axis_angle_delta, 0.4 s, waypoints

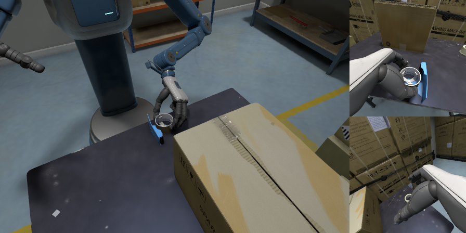R 654 -289 1208, 63 51 -59, 65 -75 4, 136, tips 21 -15 175, 30 148 177, 6 149 178, -18 150 173, -40 147 146. L 569 122 794, 32 -55 -77, -88 -47 -3, 74, tips 25 -19 177, 34 -114 178, 9 -114 178, -15 -61 80, -31 -60 73. Camera 1172 -102 1521, -61 28 -74, 43 90 -1

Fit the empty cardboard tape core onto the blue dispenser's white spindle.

right position: 0.0 0.0 0.0; rotation: 0.59 0.78 -0.20 0.1
left position: 0.0 -0.1 -1.7; rotation: 0.79 0.59 0.17 0.3; gripper: 5.8; thumb: -0.1 -3.3 -0.6; index: -0.2 1.7 -0.2; middle: 0.0 1.6 -0.3; ring: 0.0 0.0 -0.1; little: 0.0 0.1 0.0
